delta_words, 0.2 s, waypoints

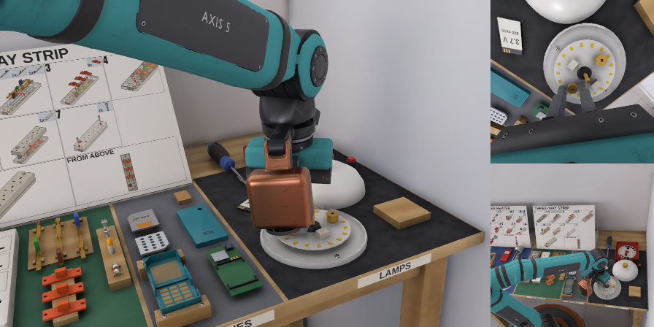R 43 334 556, 0 100 0, 98 0 -22, 24. Camera 369, -3 39 92, 100 7 0

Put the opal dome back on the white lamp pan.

R up 4 ccw 1
